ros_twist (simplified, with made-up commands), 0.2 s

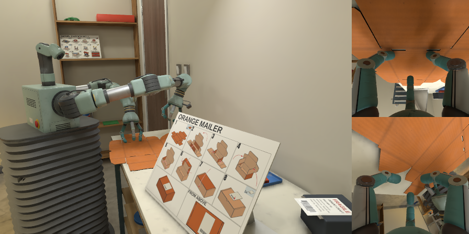R 540 -323 109, -40 13 -91, -86 29 42, 45, tips 0 -30 133, 27 16 133, -27 16 133. L 339 -243 28, -19 -37 -91, 98 -1 -20, 75, tips 0 46 147, 40 -23 146, -39 -23 147. Base. Camera -407 -1337 451, 68 69 -23, 71 -71 -2

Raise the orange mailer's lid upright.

right_twist: {linear: {x: 0.050, y: -0.028, z: -0.090}, angular: {x: -0.04, y: -0.18, z: -0.01}}
right_gripper: {position: 0.046}
right_thumb: {thumb_x: 0.000, thumb_y: 0.000, thumb_z: 0.000}
right_index: {index_x: 0.000, index_y: 0.000, index_z: 0.000}
right_middle: {middle_x: 0.000, middle_y: 0.000, middle_z: 0.000}
left_twist: {linear: {x: 0.000, y: 0.000, z: 0.000}, angular: {x: 0.00, y: 0.00, z: 0.00}}
left_gripper: {position: 0.080}
left_thumb: {thumb_x: 0.000, thumb_y: 0.000, thumb_z: 0.000}
left_index: {index_x: 0.000, index_y: -0.002, index_z: 0.006}
left_middle: {middle_x: 0.000, middle_y: 0.000, middle_z: 0.000}
cmd_vel: {linear: {x: 0.000, y: 0.000}, angular: {z: 0.00}}
